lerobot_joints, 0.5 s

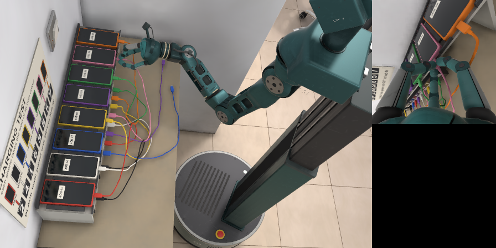R joints 20 10 103 -98 45 -68, 620 -15 142, 79 38 -48, -43 -22 -88, 3, tips 0 -3 147, 12 7 152, -11 6 152. Torso joints 663. Base. Camera 205 733 1228, 7 -49 -87, -89 -41 17
{"j1.pos": 19.9, "j2.pos": 10.3, "j3.pos": 103.3, "j4.pos": -97.5, "j5.pos": 45.5, "j6.pos": -68.2, "grip.pos": 2, "thumb_x.pos": 0.0, "thumb_y.pos": -3.1, "thumb_z.pos": 146.8, "index_x.pos": 12.4, "index_y.pos": 7.1, "index_z.pos": 151.7, "middle_x.pos": -11.1, "middle_y.pos": 6.4, "middle_z.pos": 152.4, "t1.pos": 663.3, "forward.pos": 0.0, "left.pos": 0.0, "turn_left.pos": 0.0}

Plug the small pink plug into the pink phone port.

{"j1.pos": 19.8, "j2.pos": 10.5, "j3.pos": 102.6, "j4.pos": -97.1, "j5.pos": 45.2, "j6.pos": -68.9, "grip.pos": 0, "thumb_x.pos": 0.0, "thumb_y.pos": -2.7, "thumb_z.pos": 146.6, "index_x.pos": -2.3, "index_y.pos": -1.7, "index_z.pos": 142.9, "middle_x.pos": 3.9, "middle_y.pos": -2.0, "middle_z.pos": 143.5, "t1.pos": 663.3, "forward.pos": -0.1, "left.pos": 0.0, "turn_left.pos": 0.0}
